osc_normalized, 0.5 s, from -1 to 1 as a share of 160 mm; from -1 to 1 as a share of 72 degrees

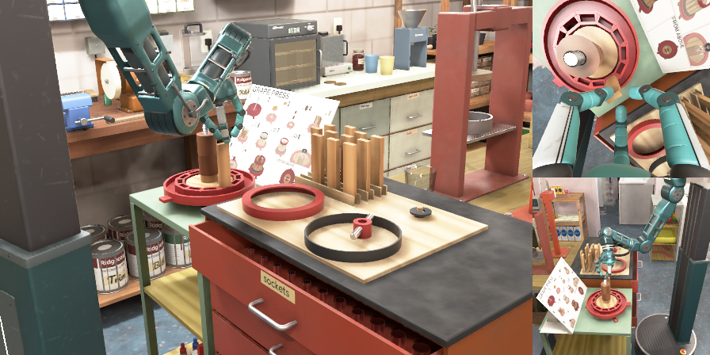R 504 130 116, 17 -2 -99, 22 -97 6, 27, tips 0 -22 152, 19 11 152, -19 11 152. Base. Camera -541 -871 481, 73 61 -32, 63 -77 -4

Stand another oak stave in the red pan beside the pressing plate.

[0.194, -0.480, 0.211, 0.044, 0.042, -0.270, 0.61, 0.000, -0.006, 0.002, 0.000, 0.000, 0.000, 0.000, 0.000, 0.000, 0.000, 0.000, 0.000]
